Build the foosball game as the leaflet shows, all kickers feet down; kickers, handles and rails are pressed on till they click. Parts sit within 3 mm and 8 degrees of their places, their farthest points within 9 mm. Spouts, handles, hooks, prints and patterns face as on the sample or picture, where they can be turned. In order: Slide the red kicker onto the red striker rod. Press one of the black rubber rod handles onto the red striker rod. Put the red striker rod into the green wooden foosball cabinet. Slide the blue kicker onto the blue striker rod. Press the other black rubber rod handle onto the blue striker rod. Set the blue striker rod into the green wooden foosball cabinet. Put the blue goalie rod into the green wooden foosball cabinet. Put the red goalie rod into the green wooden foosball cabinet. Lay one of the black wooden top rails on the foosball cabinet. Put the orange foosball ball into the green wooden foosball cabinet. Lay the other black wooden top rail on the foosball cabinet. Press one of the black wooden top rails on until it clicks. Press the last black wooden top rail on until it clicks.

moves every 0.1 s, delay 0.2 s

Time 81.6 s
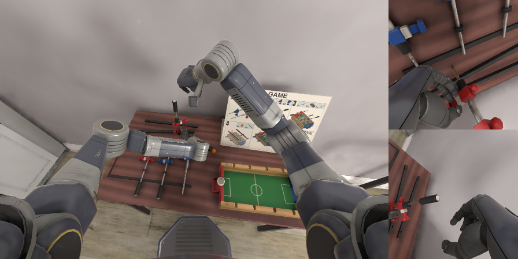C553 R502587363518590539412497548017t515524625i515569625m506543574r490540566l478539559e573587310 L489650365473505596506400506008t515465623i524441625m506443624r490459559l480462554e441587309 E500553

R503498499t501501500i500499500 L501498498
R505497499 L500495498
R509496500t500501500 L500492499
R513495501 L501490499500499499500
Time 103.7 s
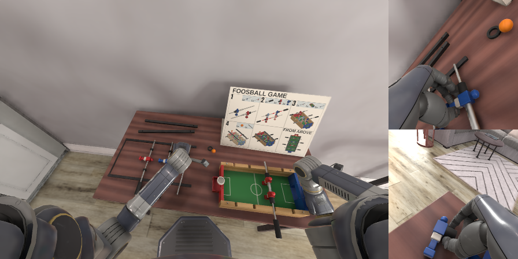C553 R633668281533594509525500403006t516529625i516558625m506544567r490540560l480538554e629577246 L489667335483599503488501401006t509466624i525445625m505445623r490458557l479462554e443629249 E500553

R499489499t500508498 L499489499
R499483499 L500483499e494498511
R499483499 L499483499
R499486499t501509498i501492497 L498487499
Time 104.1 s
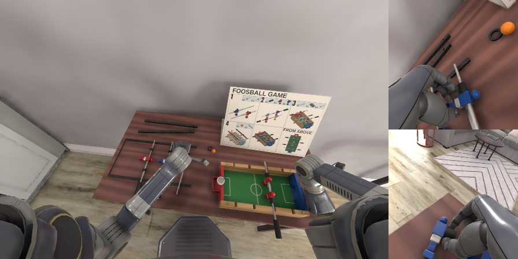C553 R633665281533594509525500403007t515528625i516556625m506544567r490540560l480538554e629576245 L489664334483599502488500401006t509466624i525445625m505445623r490458557l479462554e442629249 E500553

R499492499 L499493499
L500497499
hold
hold
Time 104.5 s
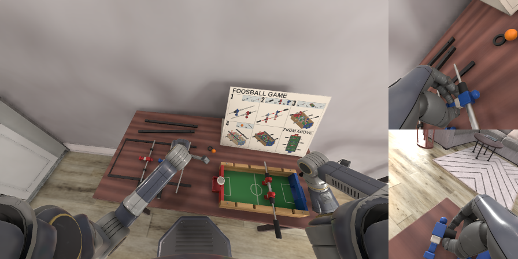C553 R633660281533594509525500403007t515528625i516556625m506544567r490540560l480538554e630572244 L489660335483599502488500401006t509466624i525445625m505445623r490458557l479462554e441629252 E500553

R501502498503500500500
R502505496507500499500
R504508494511501498500
R505511494513501497500e499498481
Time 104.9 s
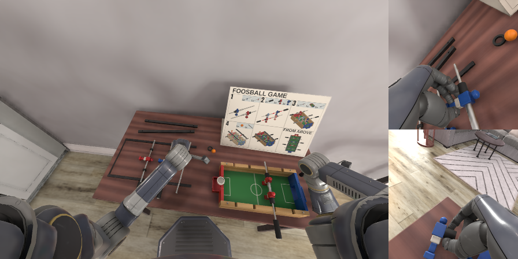C553 R633661280533594512525503403007t515528625i516556624m506544567r490540560l480538554e630572243 L489660334483599502488500401006t509466624i525445625m505445623r490458557l479462554e441629252 E500553

R503511495511500498500e500495489
R501509497507500499500e500497497
R500507498
R500505499
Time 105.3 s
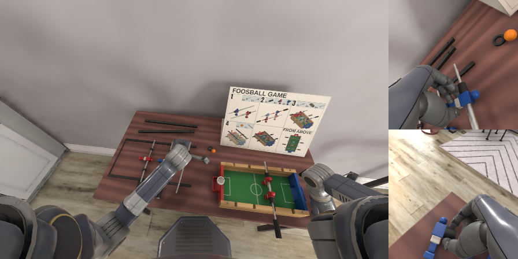C553 R635666279536589526525518405007t515528625i516556624m506544567r490540560l480538554e629571236 L489660335483599502488500401006t509466624i525445625m505445623r490458557l479462554e441629253 E500553

hold
hold
hold
Rt501505499i501496499l499500500
Rt500499500i500499500l500500501
